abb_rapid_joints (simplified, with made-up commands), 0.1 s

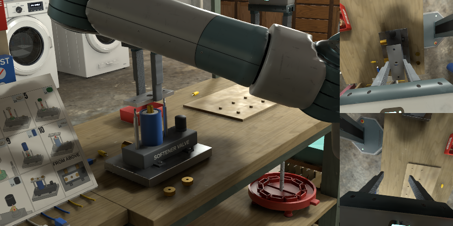R joints 116 54 -96 117 -70 97 -26, 505 -286 239, 0 0 -100, 100 -1 0, 90. L joints 113 34 -102 103 -71 87 -24, 582 154 199, 0 0 -100, -100 1 0, 48. Torso joints 674. Base. Camera -237 949 538, 65 -69 -32, -74 -68 -4
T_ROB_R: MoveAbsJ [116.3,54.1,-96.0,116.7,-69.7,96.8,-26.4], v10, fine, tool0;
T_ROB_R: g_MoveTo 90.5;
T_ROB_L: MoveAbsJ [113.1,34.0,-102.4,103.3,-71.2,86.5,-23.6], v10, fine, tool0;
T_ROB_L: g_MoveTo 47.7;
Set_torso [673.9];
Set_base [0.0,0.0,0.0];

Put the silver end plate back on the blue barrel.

T_ROB_L: MoveAbsJ [113.1,34.0,-102.6,103.6,-71.5,86.2,-23.5], v20, fine, tool0;
T_ROB_L: g_MoveTo 37.6;
Set_base [0.1,0.1,0.0];
